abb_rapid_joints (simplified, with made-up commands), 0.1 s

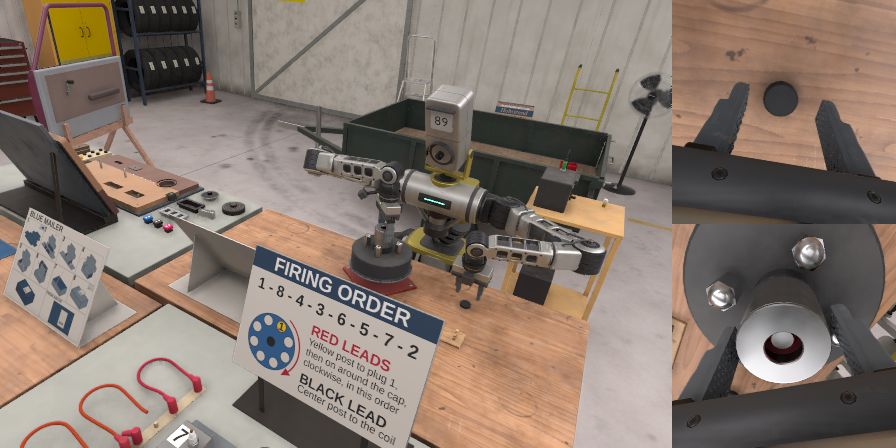R joints 112 34 -83 123 -64 96 137, 300 -86 184, 0 0 -100, -72 -69 0, 73. L joints 94 62 -94 134 -74 93 -110, 264 210 58, -26 0 -97, 2 100 0, 56. Torso joints 322. Base. Camera 1434 422 865, -75 -46 -47, -55 83 6
T_ROB_R: MoveAbsJ [112.3,34.0,-83.3,122.8,-64.2,95.6,137.5], v10, fine, tool0;
T_ROB_R: g_MoveTo 73.1;
T_ROB_L: MoveAbsJ [94.4,62.2,-94.0,133.6,-74.4,93.4,-109.6], v10, fine, tool0;
T_ROB_L: g_MoveTo 55.9;
Set_torso [321.8];
Set_base [0.0,0.0,0.0];

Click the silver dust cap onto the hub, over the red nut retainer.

T_ROB_R: g_MoveTo 78.1;
T_ROB_L: MoveAbsJ [94.4,62.2,-93.9,133.6,-74.4,93.4,-109.6], v10, fine, tool0;
Set_base [-0.1,-0.1,0.0];
